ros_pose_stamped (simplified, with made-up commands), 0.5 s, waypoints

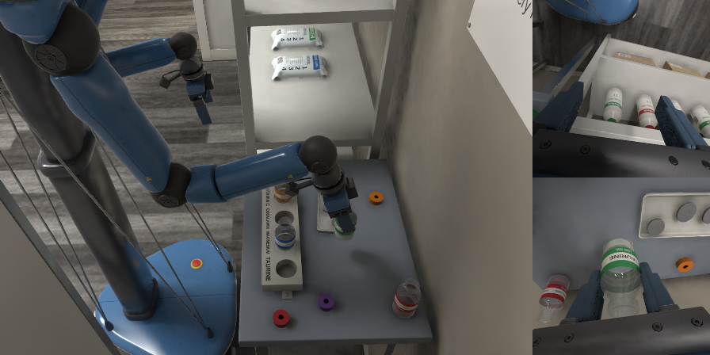R 568 -242 121, 33 1 -95, -2 100 0, 47. L 222 229 93, 15 0 -99, 0 100 0, 94. Base. Camera 390 -888 962, 0 68 -73, 100 -5 -4
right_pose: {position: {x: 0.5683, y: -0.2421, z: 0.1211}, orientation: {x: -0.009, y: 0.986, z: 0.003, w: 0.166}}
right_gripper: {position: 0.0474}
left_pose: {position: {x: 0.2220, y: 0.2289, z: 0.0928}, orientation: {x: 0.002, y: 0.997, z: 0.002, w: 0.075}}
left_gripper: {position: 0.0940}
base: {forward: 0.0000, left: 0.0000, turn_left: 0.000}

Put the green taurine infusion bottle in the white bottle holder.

right_pose: {position: {x: 0.4504, y: -0.3006, z: 0.1193}, orientation: {x: -0.033, y: 0.986, z: 0.006, w: 0.164}}
right_gripper: {position: 0.0376}
left_pose: {position: {x: 0.2221, y: 0.2292, z: 0.0927}, orientation: {x: 0.002, y: 0.997, z: 0.002, w: 0.075}}
base: {forward: 0.0001, left: 0.0000, turn_left: 0.000}
